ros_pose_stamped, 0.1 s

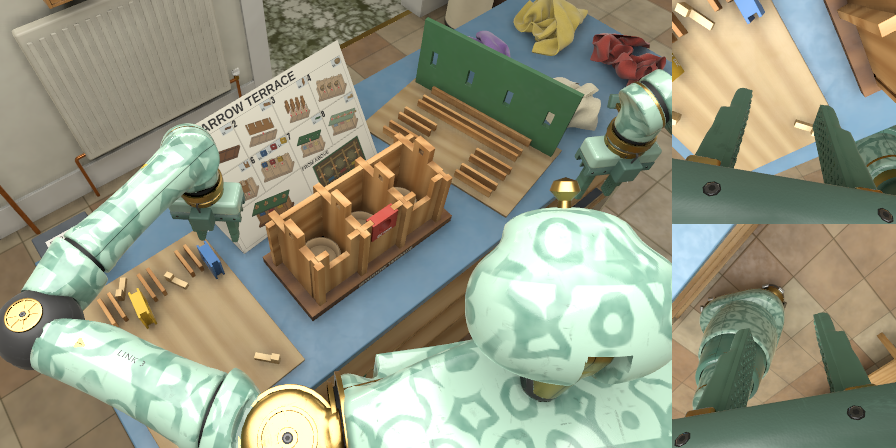R 414 -322 265, 1 0 -100, -1 -100 0, 44. L 434 344 237, 0 -1 -100, -20 -98 1, 47. Base. Camera -79 210 1005, 55 -8 -83, -14 -99 0
right_pose: {position: {x: 0.4144, y: -0.3219, z: 0.2646}, orientation: {x: 1.000, y: -0.004, z: 0.003, w: 0.001}}
right_gripper: {position: 0.0440}
left_pose: {position: {x: 0.4341, y: 0.3444, z: 0.2371}, orientation: {x: 0.995, y: -0.102, z: 0.003, w: 0.004}}
left_gripper: {position: 0.0469}
base: {forward: 0.0000, left: 0.0000, turn_left: 0.000}

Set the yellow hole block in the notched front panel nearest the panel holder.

right_pose: {position: {x: 0.4147, y: -0.3223, z: 0.2644}, orientation: {x: 1.000, y: -0.004, z: 0.003, w: 0.001}}
left_pose: {position: {x: 0.4283, y: 0.3890, z: 0.2090}, orientation: {x: 0.999, y: -0.033, z: 0.001, w: 0.001}}
base: {forward: 0.0000, left: 0.0001, turn_left: 0.000}
